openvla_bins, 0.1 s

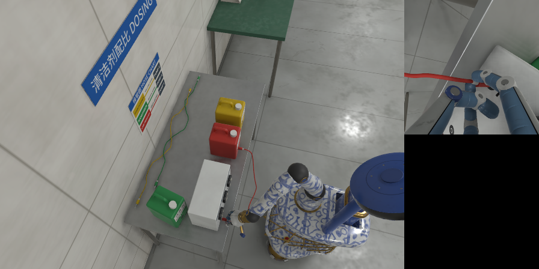R 156 502 1690, -41 35 84, -87 -44 -24, 16, tips 0 28 102, 10 2 146, -9 3 145. Base. Camera 2559, -8 -52 -85

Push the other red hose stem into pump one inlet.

125 127 127 128 128 128 2 128 128 128 128 128 128 128 128 128 128 128 128
